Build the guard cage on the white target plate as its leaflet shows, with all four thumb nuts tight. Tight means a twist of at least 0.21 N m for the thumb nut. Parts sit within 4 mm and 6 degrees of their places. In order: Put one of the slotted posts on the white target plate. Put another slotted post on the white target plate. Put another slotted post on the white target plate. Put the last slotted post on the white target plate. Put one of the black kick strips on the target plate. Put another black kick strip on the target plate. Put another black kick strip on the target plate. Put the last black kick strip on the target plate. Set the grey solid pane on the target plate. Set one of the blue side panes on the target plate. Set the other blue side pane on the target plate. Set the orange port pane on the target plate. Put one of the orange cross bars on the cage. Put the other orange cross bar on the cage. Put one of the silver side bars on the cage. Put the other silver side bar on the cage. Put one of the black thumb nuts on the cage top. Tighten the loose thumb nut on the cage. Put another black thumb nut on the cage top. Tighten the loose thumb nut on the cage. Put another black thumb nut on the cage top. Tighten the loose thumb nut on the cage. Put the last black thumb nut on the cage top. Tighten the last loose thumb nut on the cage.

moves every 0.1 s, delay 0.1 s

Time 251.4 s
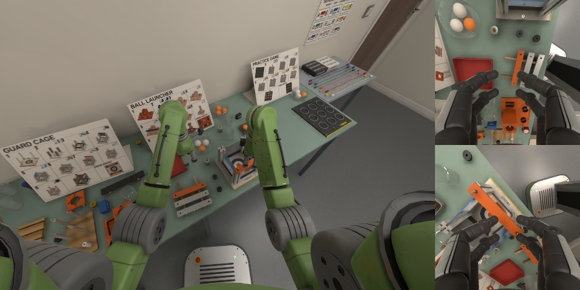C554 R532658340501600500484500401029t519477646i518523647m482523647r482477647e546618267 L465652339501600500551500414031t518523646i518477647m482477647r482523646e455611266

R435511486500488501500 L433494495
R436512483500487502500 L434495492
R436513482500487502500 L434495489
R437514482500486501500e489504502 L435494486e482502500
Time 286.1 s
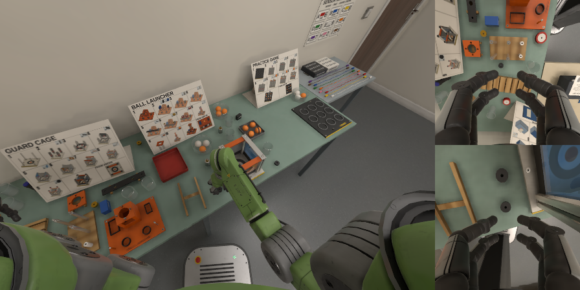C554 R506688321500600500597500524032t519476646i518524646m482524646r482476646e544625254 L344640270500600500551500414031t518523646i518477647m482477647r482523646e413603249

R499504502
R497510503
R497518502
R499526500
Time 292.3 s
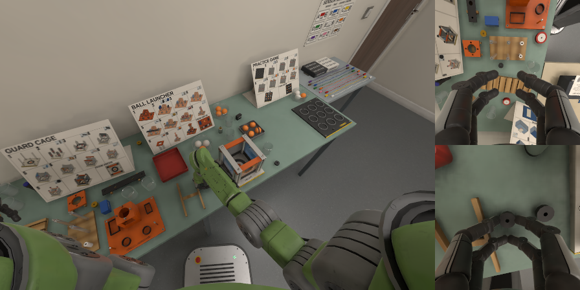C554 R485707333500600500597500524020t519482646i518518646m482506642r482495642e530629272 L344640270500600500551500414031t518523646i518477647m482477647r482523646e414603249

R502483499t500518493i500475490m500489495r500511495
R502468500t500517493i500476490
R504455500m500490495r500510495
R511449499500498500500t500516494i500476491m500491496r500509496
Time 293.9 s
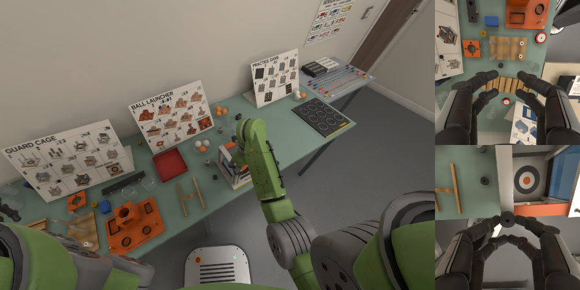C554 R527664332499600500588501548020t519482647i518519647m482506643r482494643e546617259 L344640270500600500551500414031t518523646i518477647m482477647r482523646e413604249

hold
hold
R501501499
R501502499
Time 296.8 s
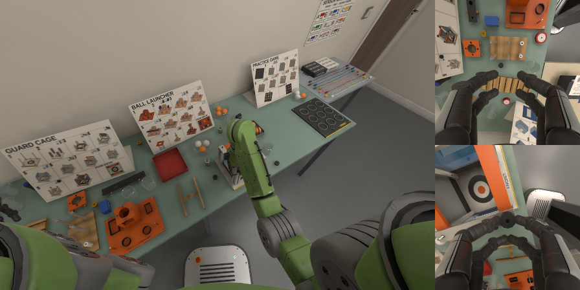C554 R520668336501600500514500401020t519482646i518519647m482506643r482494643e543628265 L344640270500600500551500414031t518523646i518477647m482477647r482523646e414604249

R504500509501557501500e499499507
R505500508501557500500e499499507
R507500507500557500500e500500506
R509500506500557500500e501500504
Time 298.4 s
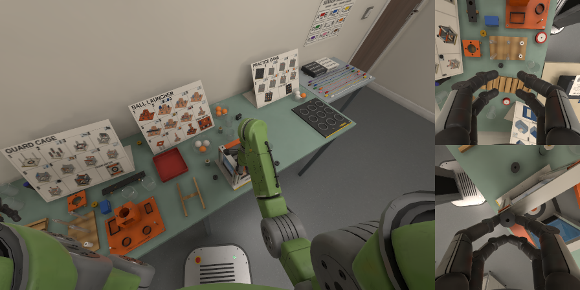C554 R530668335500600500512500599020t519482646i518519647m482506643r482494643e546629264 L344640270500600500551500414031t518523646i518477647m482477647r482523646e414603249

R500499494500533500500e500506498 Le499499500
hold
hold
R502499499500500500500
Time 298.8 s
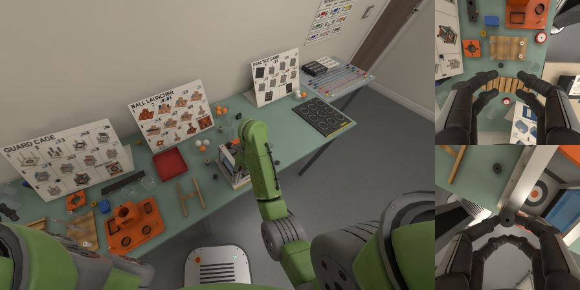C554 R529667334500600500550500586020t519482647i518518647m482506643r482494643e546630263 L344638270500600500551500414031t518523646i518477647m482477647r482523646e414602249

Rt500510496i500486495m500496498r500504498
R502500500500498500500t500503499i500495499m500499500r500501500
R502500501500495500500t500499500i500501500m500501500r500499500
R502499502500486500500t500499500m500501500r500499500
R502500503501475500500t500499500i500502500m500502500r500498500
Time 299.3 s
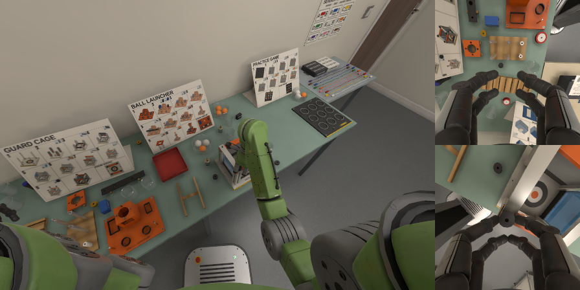C554 R529667334500600499546500589023t519480647i518519647m482507643r482493643e546629263 L344639270500600500551500414031t518523646i518477647m482477647r482523646e414602249

R503500505501462500500t500499500i500503500m500502500r500498500
R502499507500450500500t500496500i500505500m500508501r500492501
R500499508500445500500t500496499m500511502r500489502
R498500508500444500500t499498500i500501500m500511503r500489503
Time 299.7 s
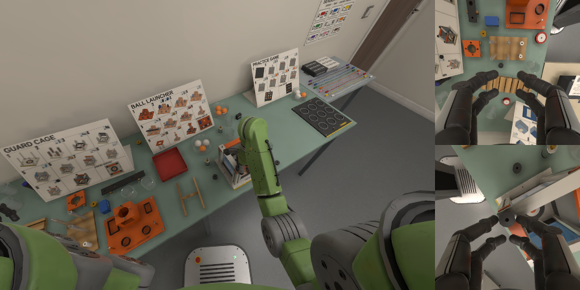C554 R529667337500600500485500599030t519477647i518523647m482512644r482488644e545627265 L344639270500600500551500414031t518523646i518477647m482477647r482523646e413602249

R497500507500444500500m500508502r500491502
R495499505500445500500t500501500m500505501e498488503
R494499504500445501500m500503501r500497501
R493499502500444501500m500502501
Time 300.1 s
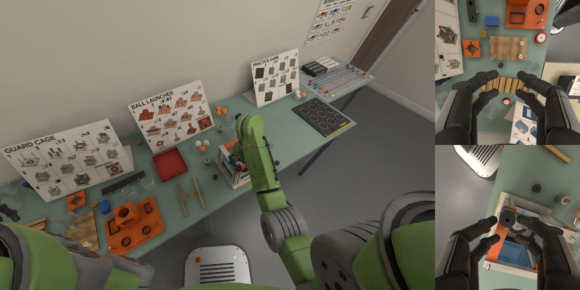C554 R528668340500600500422501563032t518476647i518524647m482521646r482478646e544623267 L344639270500600500551500414031t518523646i518477647m482477647r482523646e413603249

R493500500500444500500
R492499499501444500500m500501500
R492499497501444500500
R493500496500445500500
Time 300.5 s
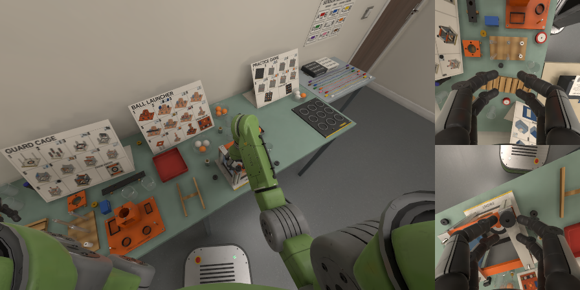C554 R523668340500600500404500473031t519476647i518524647m482523647r482477647e544620267 L344640270500600500551500414031t518523646i518477647m482477647r482523646e413603249

R494499494500445500500
R496499492500445501500
R497500491500444501500e501498494
R499500491500444500500e501502494
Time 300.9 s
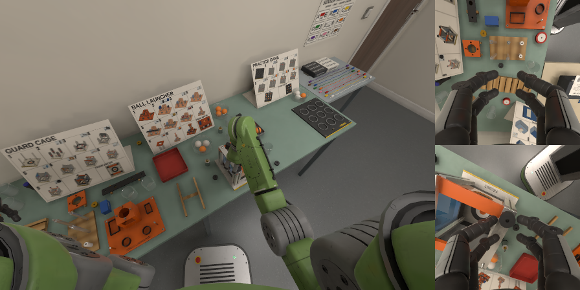C554 R521668338500600500456500410031t519476647i518524647m482524647r482477647e543617265 L344640270500600500551500414031t518523646i518477647m482477647r482523646e414603249

R500499491500444500500e501502494
R502499491500444500500e502502493
R504500491500444500500e502502493
R505500491500445500500e502502493
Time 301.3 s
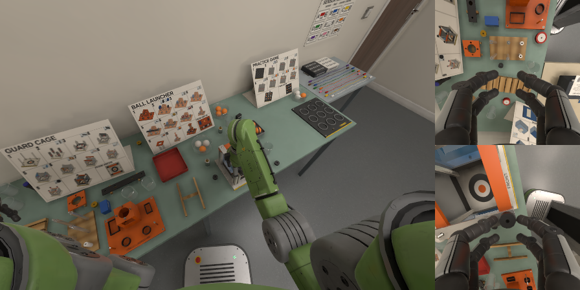C554 R521668335500600500538500407031t519476647i518524647m482524647r482477647e544617262 L344640270500600500551500414031t518523646i518477647m482477647r482523646e413603249

R507500492500445500500e503502494
R508499494500444500500e502502495
R509500496500444500500e502501496
R510500498500444500500e502500498
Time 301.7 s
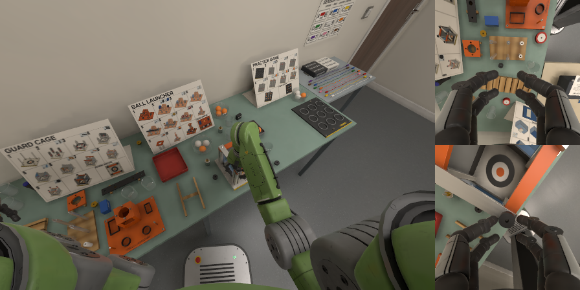C554 R523667332500600500594500466031t519476647i518524647m482524647r482477647e545618259 L344639270500600500551500414031t518523646i518477647m482477647r482523646e413603249

R510500499500444500500e502501499
R509500500500448500500e501499500
R506500501500468500500
R503499500500489500500
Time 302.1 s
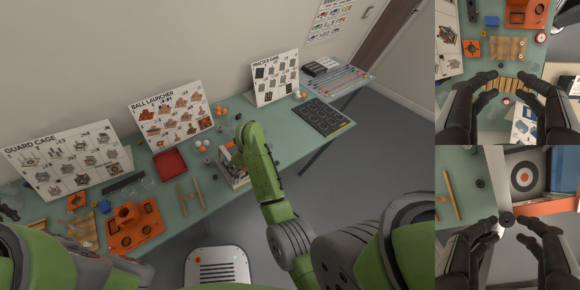C554 R526668332500600500593500536031t519476647i518524647m482524647r482477647e546618258 L344639270500600500551500414031t518523646i518477647m482477647r482523646e413603249

R501499499500498500500
hold
Rt500503500i500496500m500497500r500503500
R501500499500501500500t500505500i500494500m500495500r500505500
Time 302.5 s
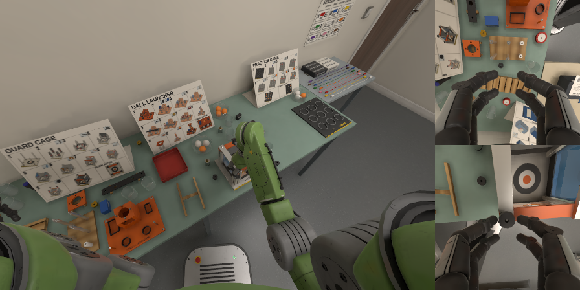C554 R527668332500600500589500546031t519476647i518523647m482524647r482477647e546618259 L344640270500600500551500414031t518523646i518477647m482477647r482523646e413603249

R500500499500502500500i500494500r500505500
R500499499500503500500t499500500i500494500m500495500r500505500
R500499499500504500500t500499500i500499499m500495500r500504500
R500500498500508500500t500510497i500485495m500489496r500512496
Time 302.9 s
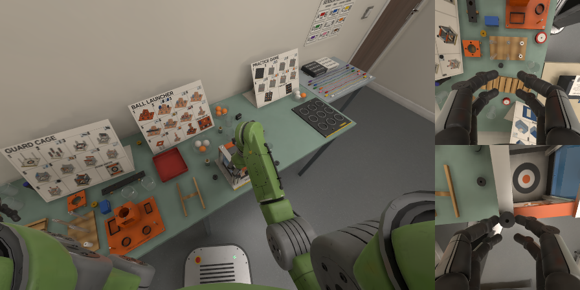C554 R526668332500600500590500543025t518479647i518520648m482518647r482483647e546618259 L344640270500600500551500414031t518523646i518477647m482477647r482523646e413603249

R499500498500513500500t500519493i500473488m500478490r500523489
R498500498500522500500t500524489i500466482m500473484r500528484
R496499498500533500500t500520491i500469484m500483491r500517490
R494499498501545500500t500520492i500471486m500486493r500514493
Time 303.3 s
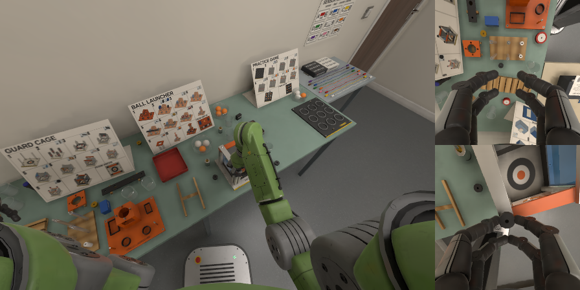C554 R526668332500600500597500524020t518482646i518518647m482506642r482495642e546619259 L344640270500600500551500414031t518523646i518477647m482477647r482523646e413603249

R492499500501554500500t500519492i500472487m500487494r500513494
R492499502500558500500t500518493i500473488m500488495r500512495
R493499504500558501500t500517493i500474488m500489495r500511495
R494499505501558500500t500516494i500475489m500490495r500510495
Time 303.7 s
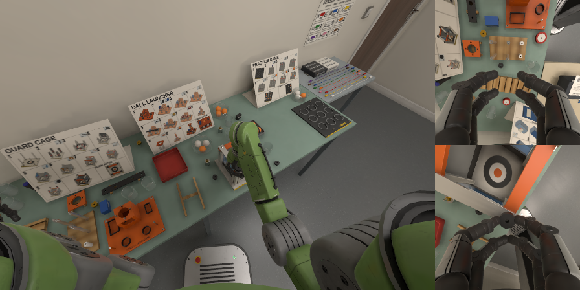C554 R522668333500600500581499441020t518482646i518518647m482506642r482495642e544623261 L344639270500600500551500414031t518523646i518477647m482477647r482523646e413603249

R495499506500558500500i500476490m500491496r500509496
R497499508500558500500t500515494i500477490r500508496
R499499509500558500500t500515495i500478491m500492497
R501499508501558500500t500514495i500478491m500493497r500507497e498503509
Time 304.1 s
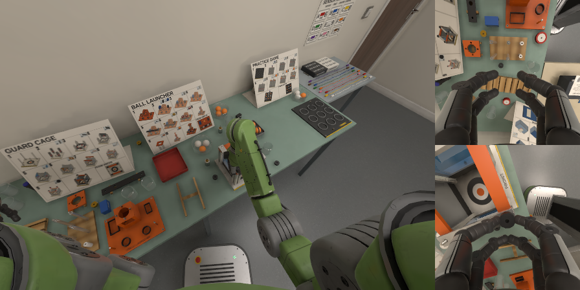C554 R520668336500600499506499400020t518482646i518518647m482506642r482495642e543627265 L344639270500600500551500414031t518523646i518477647m482477647r482523646e413603249

R503499508501558500500t501513495i500479491r500506497e499499507
R505500507500558500500i500480492m500494497e500499506
R507500506500558500500t500512496i500481493m500495498r500505498e501500506
R509500505500558500500r500504498e501500503
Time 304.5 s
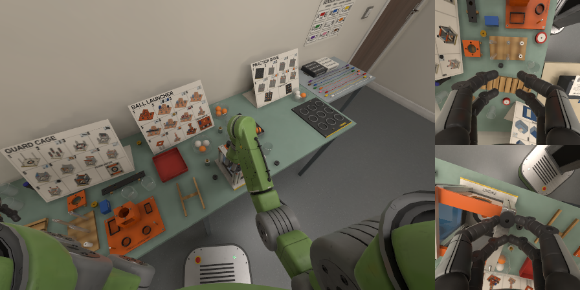C554 R521668339500600500427500432020t519481647i518518647m482507643r482495643e542628269 L344640270500600500551500414031t518523646i518477647m482477647r482523646e413603249

R510499503501558500500i500482493m500496498e502500502
R510499501501558500500e503500500
R510500499500558500500t500511496i500483494m500497499r500503499e503500498
R510500497500558500500e503501497
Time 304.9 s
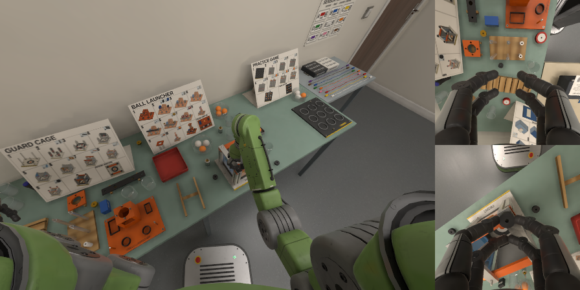C554 R525668341500600500401500512021t518481647i518518647m482507643r482494643e543628269 L344639270500600500551500414031t518523646i518477647m482477647r482523646e413603249

R509500496500558500500e503501495
R508500494500559500500i500484494e503501494
R507500492500559500500e503501493
R505500491500558500500e503500492
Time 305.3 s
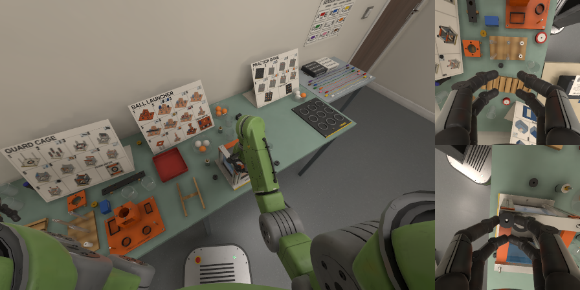C554 R528668339500600500446500584021t518481647i518518647m482507643r482494643e544628268 L344640270500600500551500414031t518523646i518477647m482477647r482523646e413603249

R503500490500558500500e502500491
R501500490500558500500e501503492
R500500491500554500500e500505494
R500500494500534500500
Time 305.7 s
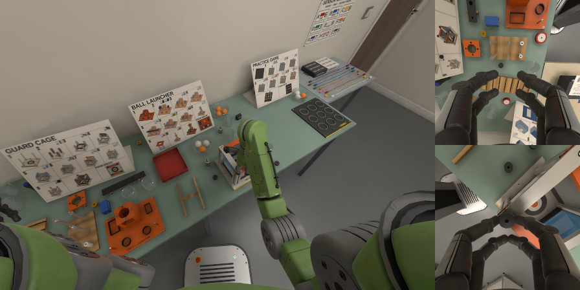C554 R529668335500600500530500596021t518481647i518518647m482507643r482494643e545629264 L344640270500600500551500414031t518523646i518477647m482477647r482523646e413603249

R500499497500512500500
hold
R501500499
Rt500508497i499488496m500498499r500502499
R501500499500498500500t500503499i500496499m500499500r500501500
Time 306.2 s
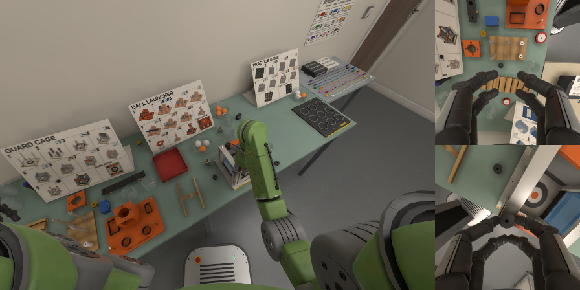C554 R528668334500600500548500588021t518481647i518518647m482507643r482494643e545629263 L344639270500600500551500414031t518523646i518477647m482477647r482523646e413603249

R501500500500495500500t500499500i500501500m500501500r500499500
R502500501500487500500t500499500i500501500m500501500r500499500
R503500502500476500500t500498500i500501500m500502500r500498500
R503499505500462500500t500498500i500502500m500503500r500497500
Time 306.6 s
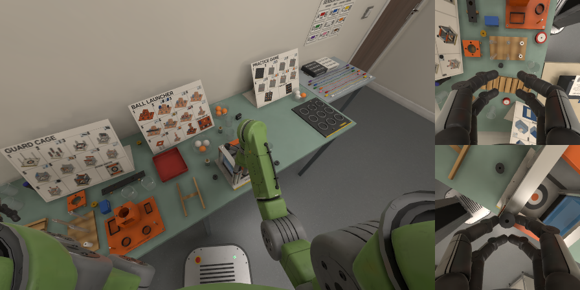C554 R529668335500600500539500592024t518480647i518520647m482508643r482493643e545629263 L344639270500600500551500414031t518523646i518477647m482477647r482523646e413603249

R502499507500450500500t500495500i500505500m500508501r500492501
R500499508501445500500i500504499m500511502r500488502
R498500507501444500500t500498499i500502499m500511502r500488502
R496500506500444500500t500501499m500508502r500491502
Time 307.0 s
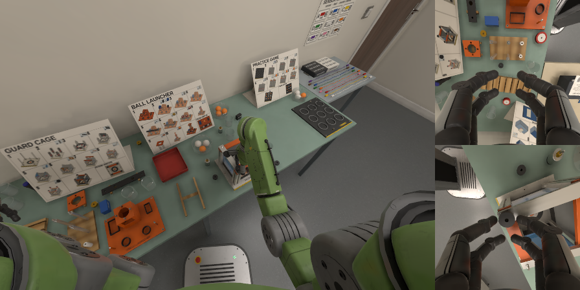C554 R529668337500600500482500598031t518476647i518523647m482513644r482488644e545626265 L344639270500600500551500414031t518523646i518477647m482477647r482523646e413603249

R495499505500444500500t500502500i500499500
R494499504500444501500
R493500503500444500500
R493499501500444500500
